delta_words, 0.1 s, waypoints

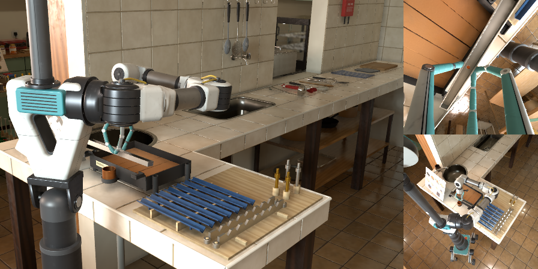R -301 597 1615, -11 99 -10, -60 -15 -79, 20, tips 0 -25 199, 4 11 195, -5 11 195. Base. Camera 743, 1 31 95, 100 -2 0

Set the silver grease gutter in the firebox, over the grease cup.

R left 32 down 14 cw 3 close 15t500530490i484479490m517481490 B501500500
